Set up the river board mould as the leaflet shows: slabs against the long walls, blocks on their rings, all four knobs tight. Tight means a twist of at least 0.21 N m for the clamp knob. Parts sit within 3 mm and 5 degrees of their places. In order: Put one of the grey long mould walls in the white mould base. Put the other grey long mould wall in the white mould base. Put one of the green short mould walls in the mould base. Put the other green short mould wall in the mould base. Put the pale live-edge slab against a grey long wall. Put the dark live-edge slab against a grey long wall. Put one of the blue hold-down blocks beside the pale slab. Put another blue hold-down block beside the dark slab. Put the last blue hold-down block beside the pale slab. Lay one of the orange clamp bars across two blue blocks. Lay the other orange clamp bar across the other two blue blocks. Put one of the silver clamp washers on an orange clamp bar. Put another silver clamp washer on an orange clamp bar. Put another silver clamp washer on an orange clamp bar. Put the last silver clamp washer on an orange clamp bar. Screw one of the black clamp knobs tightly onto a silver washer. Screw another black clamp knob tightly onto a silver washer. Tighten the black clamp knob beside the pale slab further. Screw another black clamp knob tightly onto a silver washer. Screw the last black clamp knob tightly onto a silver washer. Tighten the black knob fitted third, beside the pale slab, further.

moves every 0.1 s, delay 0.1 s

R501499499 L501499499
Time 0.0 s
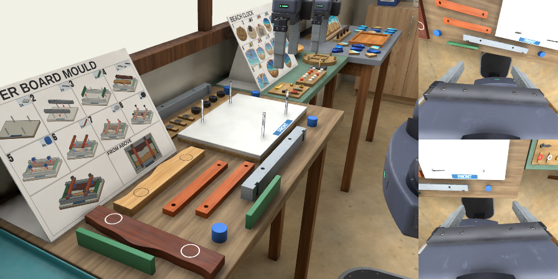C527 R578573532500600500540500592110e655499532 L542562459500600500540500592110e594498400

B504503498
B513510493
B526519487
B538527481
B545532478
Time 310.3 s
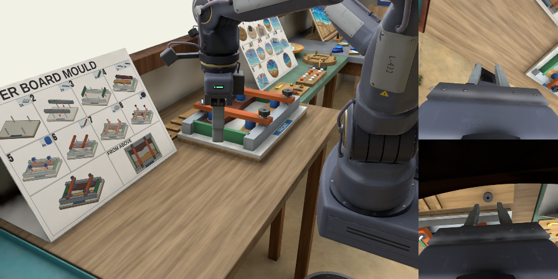C527 R504615575500600499550500586040e570533538 L506588420500600500502500600031e558506366

R501510500
hold
R501501499
hold
hold
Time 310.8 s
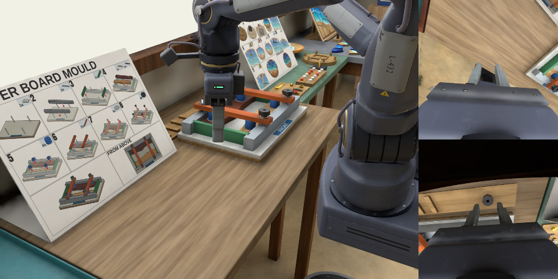C527 R504619575500600500550500586040e569534538 L506588419500600500502500600031e558506366

hold
R501500500500503500500
R500502500500506500500
R500504500500509500500
R501505500500510500500
R501506499500511500500
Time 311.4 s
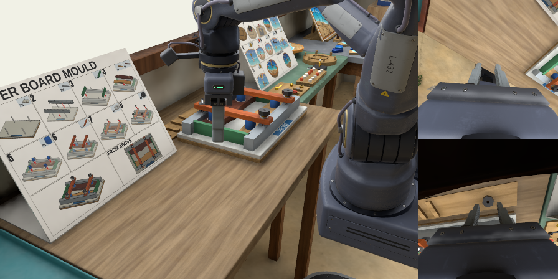C527 R504620575500600500558500581040e568535538 L506588419500600500502500600031e558506366

R500506499500512500500
R500505499500512500500
R501505500500512500500
R501508500500511500500
R501511500500510500500
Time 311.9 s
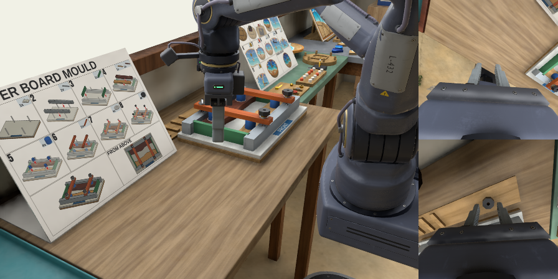C527 R504623575500600500574500567040e567536537 L506588419500600500502500600031e558506366

R500514500
R501515500500502500460
R501510500
hold
hold
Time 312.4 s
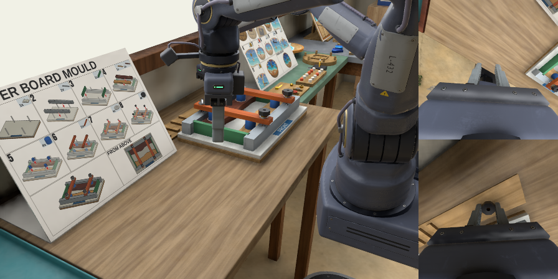C527 R504630575500600500578500562029e565539538 L506588420500600500502500600031e558506366

R501498500
R501492499500499501500
R500485495500496501500
R498480484500487500500
R495478473500478500500
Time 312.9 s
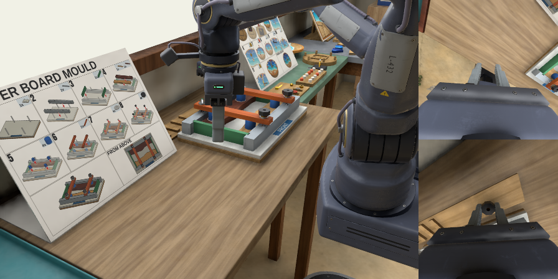C527 R504626573500600500576500566029e566537537 L506588420500600500502500600031e558506366

R494479466500472500500
R494480464500470500500
R494482462500468499500
R494483463500468500500
R493483463500468500500
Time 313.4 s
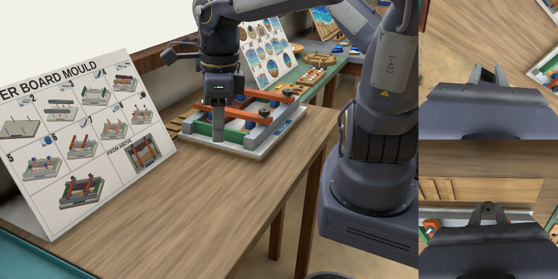C527 R500616556500600500533500594029e568528531 L506588419500600500502500600031e558506366

R493483463500469500500
R494482462500469500500
R494482463500469500500
R494482462499468500500
R494483463499468500500
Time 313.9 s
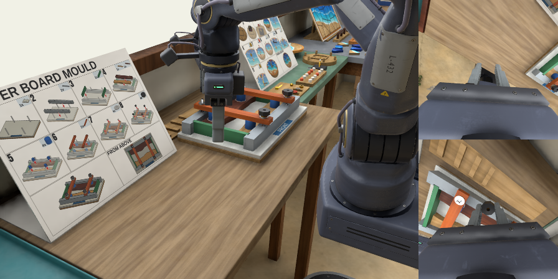C527 R497608536500600500477499597029e570523525 L506588419500600500502500600031e558506366

R493483463500469500500
R494484464500470500500
R495491472500476500500
R497498480500483500500
R499503490500491500500
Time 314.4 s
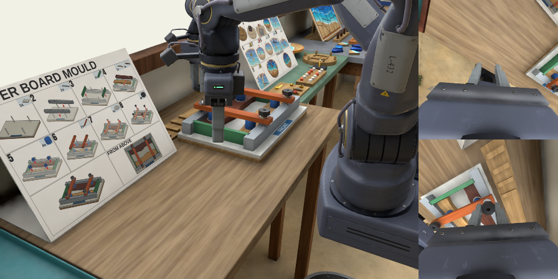C527 R494601520500600500435500576029e569521520 L506588419500600500502500600031e558506366

R501505497
R501505500
R501503501
hold
hold
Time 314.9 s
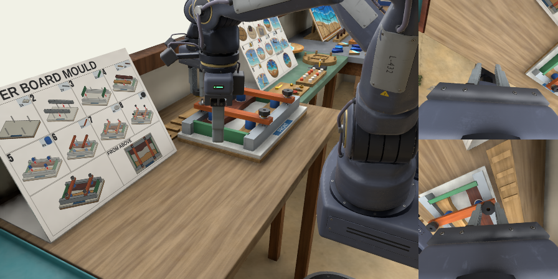C527 R493603518500600500429500571029e568522520 L506588419500600500502500600031e558506366

hold
R504501503
R506503506
R507504508
R507504507
R505503505
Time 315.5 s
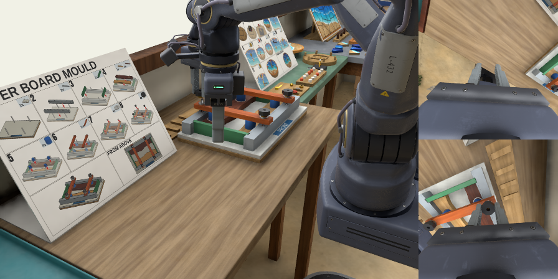C527 R495604520500600500430500571029e569522521 L506588419500600500502500600031e558506366

R503503502
R501504501
R501504500
R501504500
R501504500
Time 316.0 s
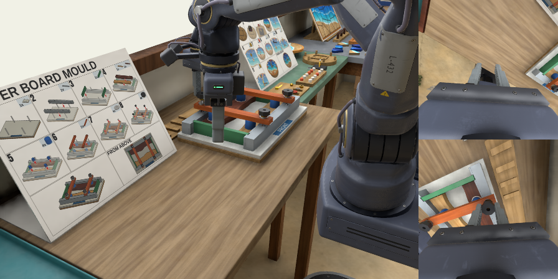C527 R496607521500600500430500571029e570522522 L506588419500600500502500600031e558506366

R501504500
R501504500
hold
hold
R501500500500521500500
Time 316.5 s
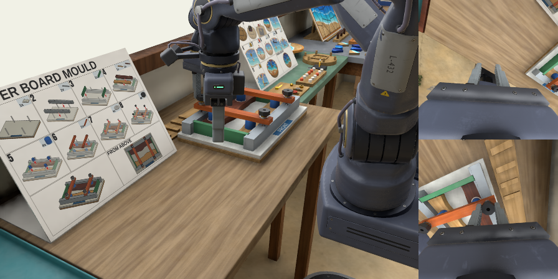C527 R496608521500600500430500571029e569522522 L506588419500600500502500600031e558506366

R502500500500542500500
R502500500500554500500
R502500500500553500500
R502500500500554500500
R502500500500554500500
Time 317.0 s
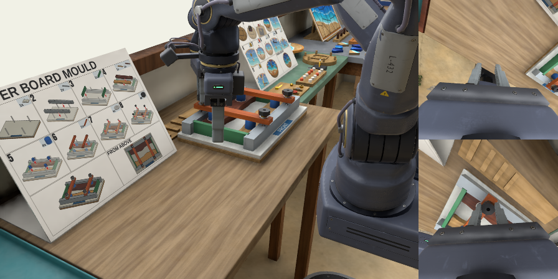C527 R495608521500600500488500599029e569521517 L506588419500600500502500600031e558506366

R502500500500554500500
R502500500500555500500
R502500500500555500500
R502500500500554500500
R502500500500554500500e496500481
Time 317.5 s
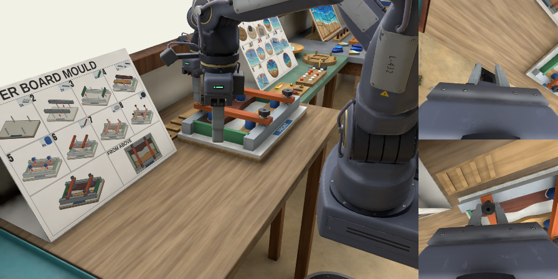C527 R496608521500600500567500574029e567520510 L506588419500600500502500600031e558506366

R502500500500553500500
R502500500500553500500
R502500500500554500500
R502500500500553500500
R502500500500554500500
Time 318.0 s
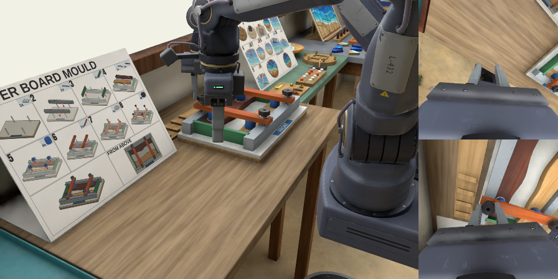C527 R496608521500600500598500478029e566520502 L506588419500600500502500600031e558506366

R502500500500553500500
R502500499500554500500
R502500499500553500500
R502500499500553500500
R502500499500553500500
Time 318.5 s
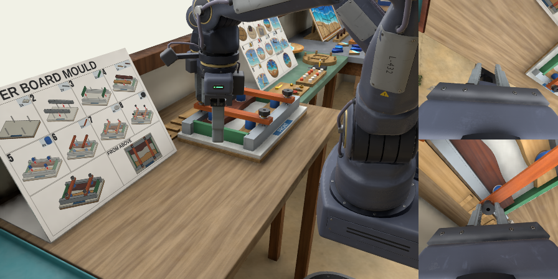C527 R496609521500600500538500408029e564521494 L506588419500600500502500600031e558506366

R502500500500550500500
R501500500500533500500
R501500500500512500500
hold
R502500500500500500500
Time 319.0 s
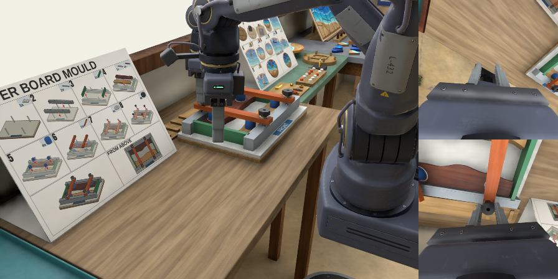C527 R496609521500600500473500404029e562523488 L506588419500600500502500600031e558506366

R502500500500500500515
R502500500500500500508
hold
hold
R501499500500496500500
R501499500500478500500
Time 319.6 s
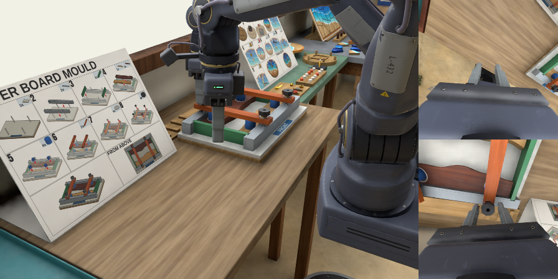C527 R496609521500600500473500404040e562523488 L506588419500600500502500600031e559506366

R501499501500458500500
R501499501500447500500
R501499501500446500500
R501499500500445500500
R501499500500444500500
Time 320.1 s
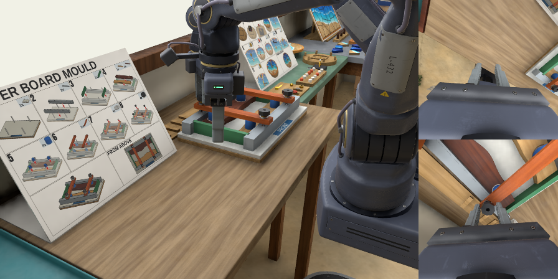C527 R496609521500600500548500412037e564521494 L506588419500600500502500600031e558506366

R501499501499444500500
R501499501499446500500
R501499500500445500500
R501499500500445501500
R501499500500445500500
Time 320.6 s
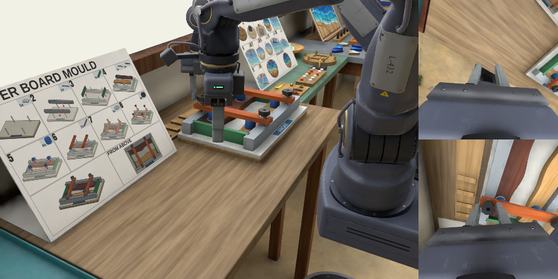C527 R496609521500600500600500492037e566520502 L506588419500600500502500600031e558506366

R501499501500444500500
R501500500500446500500
R502500500500445500500
R501499500500446500500
R501499500500445500500
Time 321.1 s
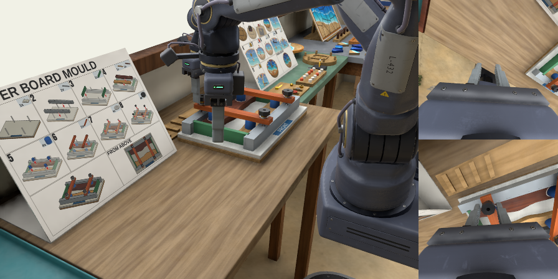C527 R496609521500600500562500579037e567520511 L506588419500600500502500600031e558506366

R501499501500445500500
R502499500500444500500
R502499500500445500500
R502500500500445500500
R501500500500445500500
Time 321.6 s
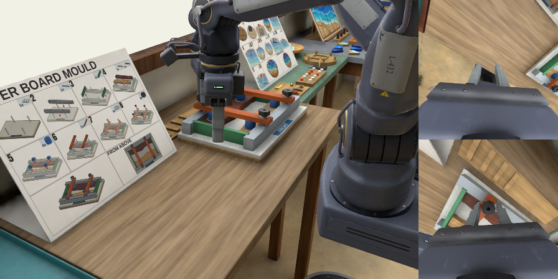C527 R496609521500600500469500595037e569521518 L506588419500600500502500600031e558506366

R501499500500445500500
R501499500500445500500
R501500500500446500500
R501500500500444500500
R501499500500444500500
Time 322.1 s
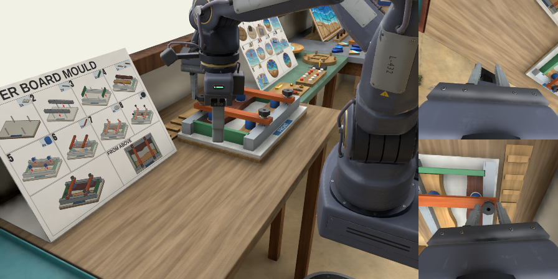C527 R496609521500600500407500537037e570523525 L506588419500600500502500600031e558506366

R501499501500445500500
R501500500500445500500
R501500500500446500500
R501499500500445500500
R501499501500445500500
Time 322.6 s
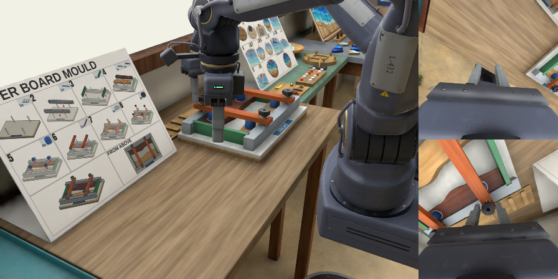C527 R496609521500600500424500435037e570527531 L506588419500600500502500600031e558506366

R502499500500448500463
R501500500500466500500
hold
R501499500500498500500
hold
